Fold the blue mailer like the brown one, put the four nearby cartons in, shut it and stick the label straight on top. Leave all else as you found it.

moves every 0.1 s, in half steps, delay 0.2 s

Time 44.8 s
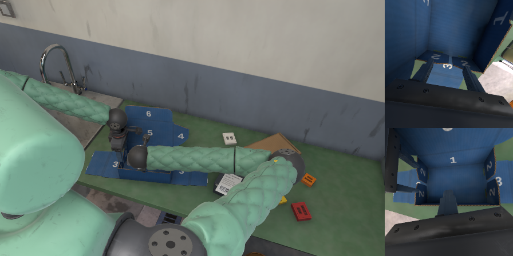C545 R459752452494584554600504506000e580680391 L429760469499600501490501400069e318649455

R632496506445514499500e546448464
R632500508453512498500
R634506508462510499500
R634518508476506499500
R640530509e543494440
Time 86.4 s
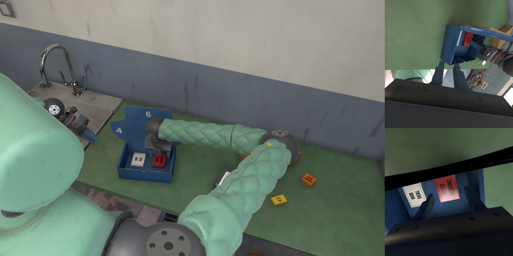C545 R472762471501598517600500492069e573671401 L404738468564576494576435493022e266650413

R615476456498490498500e587470421
R633500451500488498500e591484404
R633502449500488500500e588486396
R629502450500488500500e580484395
R629500450500488500500e573482392
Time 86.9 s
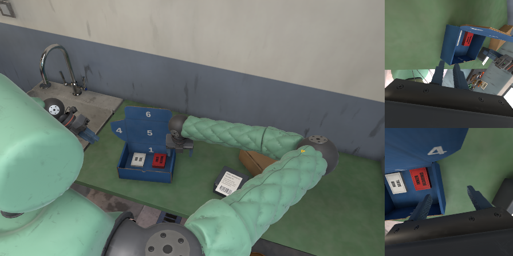C545 R498752460501598517600499500083e593659385 L404738467564576494576435493022e266650413

R631498452500488500500e569476389
R627500452500490500500e559478392
R629500452500490498500
R631500450498488498500
R629500452498488500500e539484392
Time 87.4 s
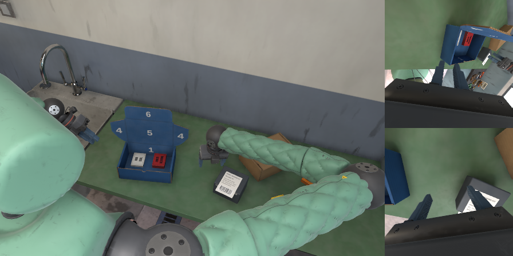C545 R532752448498598518599500510083e612654356 L404738467564576494576435493022e266650413

R631500452500488500500e533482393
R631500452500488498500e527486396
R629498450500488498500e522486401
R629500452500490500500e517488407
R629500452500490500500e513492408
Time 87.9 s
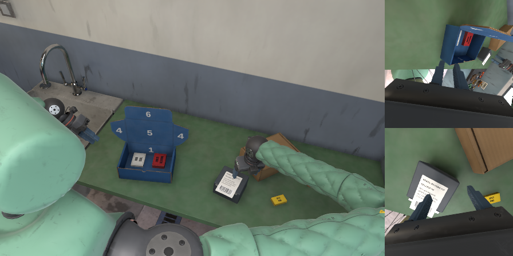C545 R567753435497599517598500522083e622650327 L404738467564576494576435493022e266650413

R627504452500488500500e508496418
R625514452500488498500e506494431
R585546467500492498500
R544574482
R511558495
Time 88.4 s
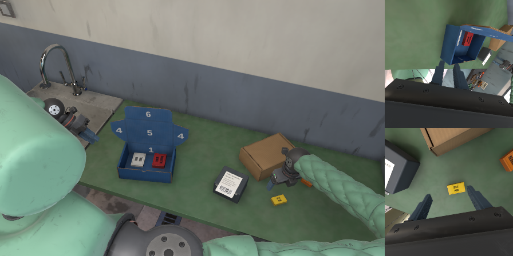C545 R600756424495598517595500531083e625648304 L404738467564576494576435493022e266650413

R502522498
hold
hold
hold
hold
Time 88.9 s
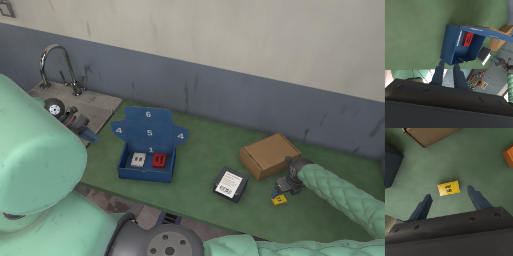C545 R604765422495599516595500532083e625650304 L404738468564576494576435493022e266650413

R496498502
R494498503
hold
hold
hold
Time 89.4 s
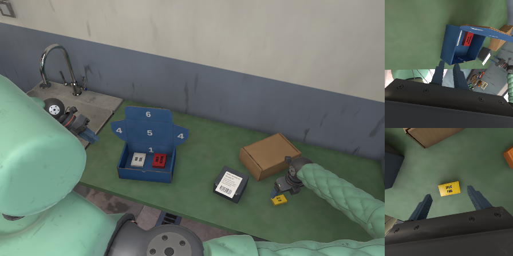C545 R603765423495599516595500532083e625651305 L404738467564576494576435493022e266650413

R496518497
R496542497500502500500
R496548497
R496540499500502500500
R498532498
R498528496500502500497
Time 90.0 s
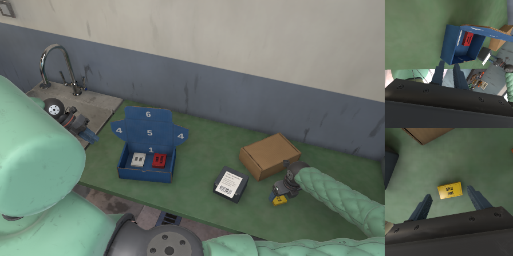C545 R603772422495599516595500531083e625653308 L404738467564576494576435493022e266650413

R498512498
hold
R498498500502500500497
Re499498508
R498498498500500498497
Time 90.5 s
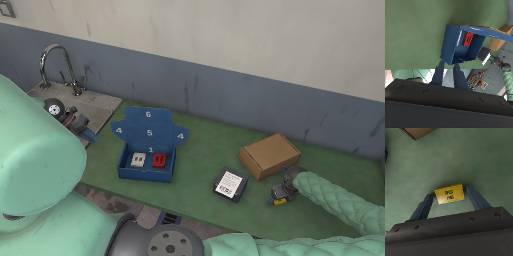C545 R603778422495599516595500530080e624655310 L404738467564576494576435493022e266650413

hold
R496496499500500500497
R498496498
R498496498500500500497
hold
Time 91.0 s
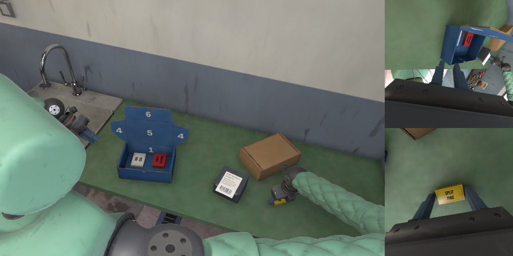C545 R602778422495599516595499530071e624654310 L404738467564576494576435493022e266650413

R498496500500500500497
hold
R498498498500500500497
hold
R498496498500500500497
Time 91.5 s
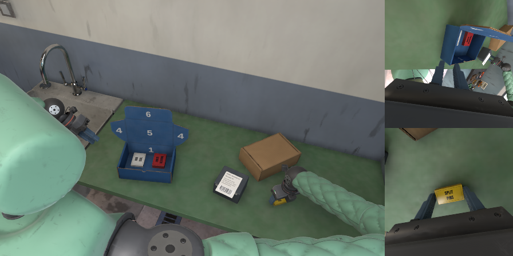C545 R603778422495599516595500530065e624654310 L404738467564576494576435493022e266650413

hold
R498496500500500500497
hold
hold
hold
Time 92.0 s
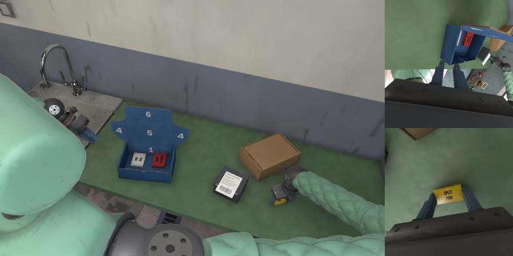C545 R603778422495599516595500530059e624654310 L404738467564576494576435493022e266650413

hold
hold
hold
R498498496
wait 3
R498448498
R496402499
R492378501
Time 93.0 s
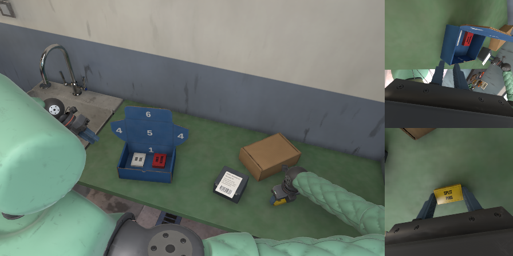C545 R603778422495599516595500530059e624654310 L404738467564576494576435493022e266650413

R476390503e503472475
R435422516500504500500e501482508
R391460530500510500500e498492549
R365488537500512500500
R362496537500512500500
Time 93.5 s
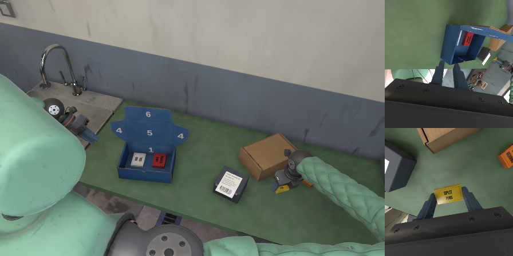C545 R597754423495598517596500529059e625648303 L403738467564576494576435493022e265650413

R361498535500510500500
R365498533500510500500e483512595
R361496533500512500500e478510603
R363496535500512500500e473514606
R359498535500510500500e465522611
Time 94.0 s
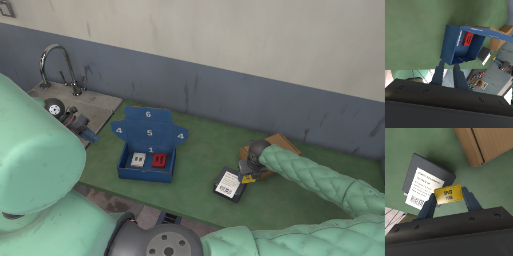C545 R562753433497599517598500519059e623650324 L404738467564576494576435493022e266650413

R359498535500510500500e460520614
R361498533500512500500e452524615
R361498533500512502500e447524611
R361498535500512502500e438524615
R363496535502512500500e429524613
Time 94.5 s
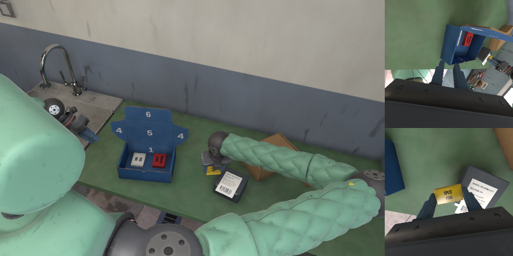C545 R527753442499599517600499508059e613655353 L404738468564576494576435493022e266650413

R363496535502510500500e423526610
R361498533500510500500e416530607
R363500535500512500500e408530604
R369508532500512500500e407532594
R400536522500508500500e422542568
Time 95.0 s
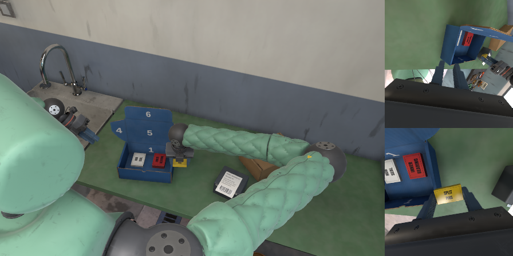C545 R491753452501599517600500498059e594661382 L404738467564576494576435493022e266650413

R440570507e446552537
R475590495e467556512
R493592491e480552500
R499572494
R500546496
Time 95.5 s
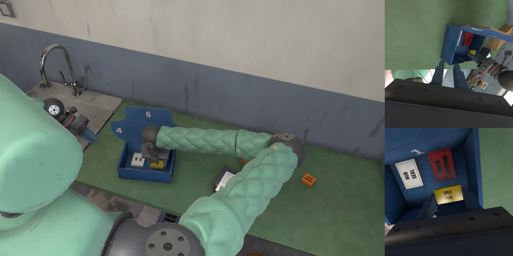C545 R469765456502599516600499492059e577672397 L403738468564576494576435493022e266650413

R500522498
R500510498502502500511
hold
hold
R498498500
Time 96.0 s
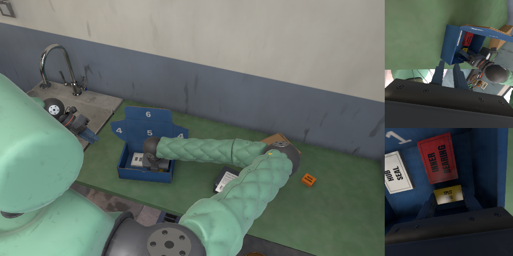C545 R469777456502599517600500492059e575679397 L403738467564576494576435493022e266650413

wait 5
R500498498
hold
hold
hold
R498442498e509468505
R502386498500500500504e521438504
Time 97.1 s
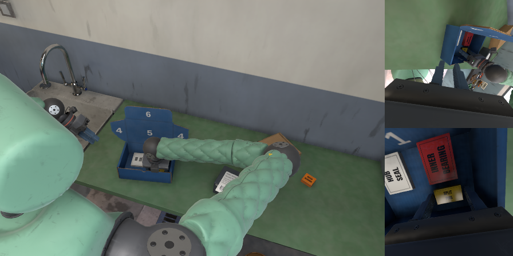C545 R469777456502598517600500491070e575679396 L403738467564576494576435493022e266650413

R522366501500504500500e537424491
R550390498498508500500e547436474
R591432501498514500500e562456450
R623476503500518500500e574476428
R642500505500520500500e575486418
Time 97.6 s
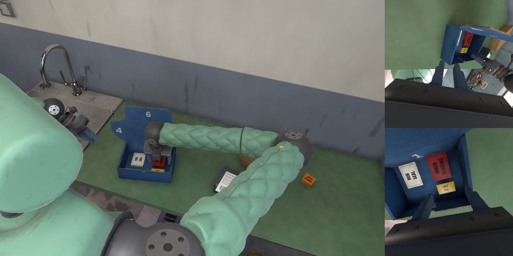C545 R474754456502598517599500488074e582666394 L403738467564576494576435493022e266650413

R644502504500522498500e569486419
R641500503500522498500e561488420
R639502503500522500500e555490421
R643500499500520500500e552484419
R642500493500516498500e549484419
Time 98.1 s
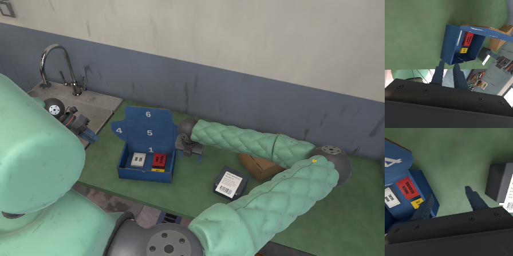C545 R509752457505599516596500471074e600661374 L404738467564576494576435493022e266650413

R642498491500514498500e543484422
R638498489500514500500e537488425
R642500491500516500500e533488427
R640500489500514500500e528492432
R640498489500514498500e524490437
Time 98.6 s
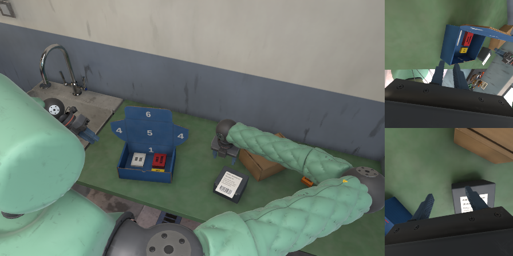C545 R547752456508599515590500457074e613656352 L404738467564576494576435493022e266650413

R644498488502514498500e521490441
R640498489502514498500
R638498489500514500500
R640498489500514500500
R644498488500514498500e508494469
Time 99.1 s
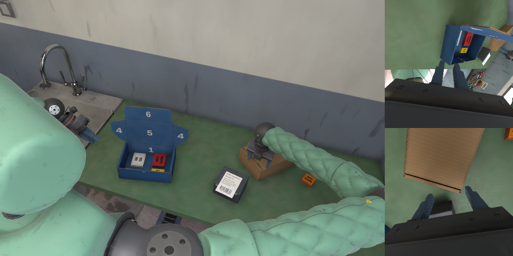C545 R585753454510598514584500445074e620654335 L404738467564576494576435493022e266650413

R638496489500514498500e505492479
R640496489500516498500e503498488
R638502489500514500500e501506492
R634510490502514500500e499508504
R592542493502510498500
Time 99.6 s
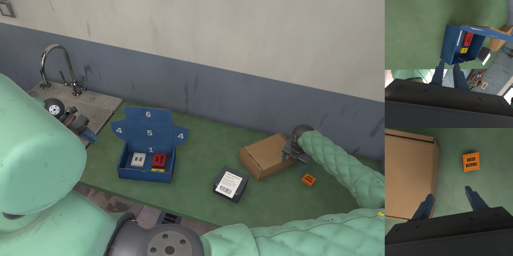C545 R622753451511599512576499435074e622653327 L404738467564576494576435493022e266650413

R554568495500506498500
R516558498
hold
R496496499
hold
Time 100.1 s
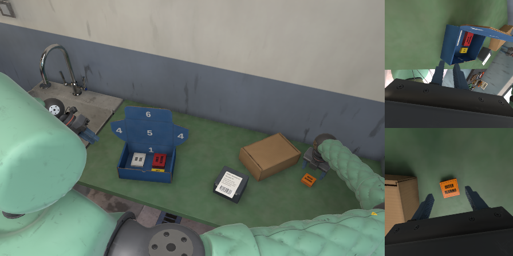C545 R644765450512599511571500429074e620658330 L404738468564576494576435493022e266650413

hold
hold
R496498500
hold
hold
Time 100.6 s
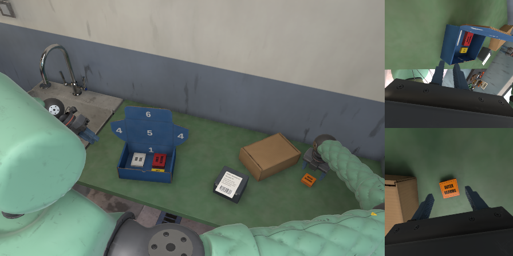C545 R644764450512599512571499429074e621658330 L404738467564576494576435493022e266650413

R496494499
hold
hold
R496522499500498500500
R494546497500494500500
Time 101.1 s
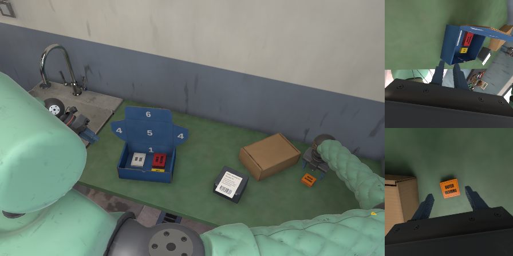C545 R644764450512599511571499429074e621658330 L404738467564576494576435493022e266650413

R494552497
R498540496
R498532496e494514517
R498526496502498500497e496512515
R498512500
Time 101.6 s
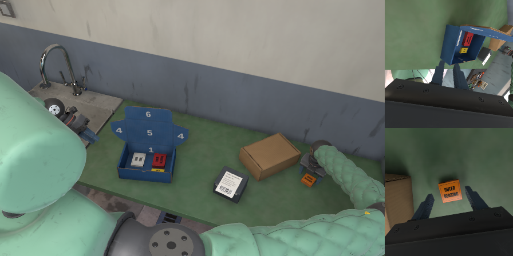C545 R643774450512599512573499431074e619662332 L404738468564576494576435493022e266650413

hold
R496498499500500498497
R496498499
R498496500500500500497
hold
